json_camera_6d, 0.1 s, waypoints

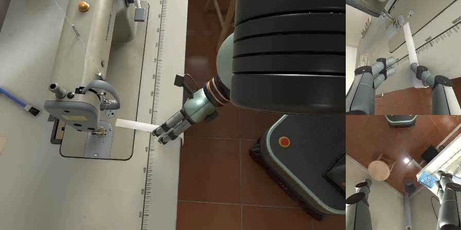R 221 -575 503, 4 33 94, -75 63 -19, 126, tips 0 -75 146, 12 74 147, -12 74 147. L -20 37 637, -70 52 50, 33 -38 86, 29, tips 0 23 145, 12 -23 147, -12 -23 147. Camera 1401, -4 -33 -94
{"right": {"position": [0.221, -0.575, 0.503], "rotation": [0.661, 0.697, -0.278, -0.749, 0.635, -0.190], "gripper": 0.126, "thumb": [0.000, -0.075, 0.146], "index": [0.012, 0.074, 0.147], "middle": [-0.012, 0.074, 0.147]}, "left": {"position": [-0.020, 0.037, 0.637], "rotation": [-0.636, -0.765, -0.097, 0.329, -0.382, 0.863], "gripper": 0.029, "thumb": [0.000, 0.023, 0.145], "index": [0.012, -0.023, 0.147], "middle": [-0.012, -0.023, 0.147]}}

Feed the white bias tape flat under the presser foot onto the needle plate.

{"right": {"position": [0.221, -0.575, 0.503], "rotation": [0.661, 0.697, -0.277, -0.749, 0.634, -0.192], "gripper": 0.126, "thumb": [0.000, -0.075, 0.146], "index": [0.012, 0.074, 0.147], "middle": [-0.012, 0.074, 0.147]}, "left": {"position": [-0.020, 0.037, 0.637], "rotation": [-0.643, -0.760, -0.093, 0.335, -0.389, 0.858], "gripper": 0.030, "thumb": [0.000, 0.025, 0.146], "index": [0.012, -0.023, 0.147], "middle": [-0.012, -0.023, 0.147]}}
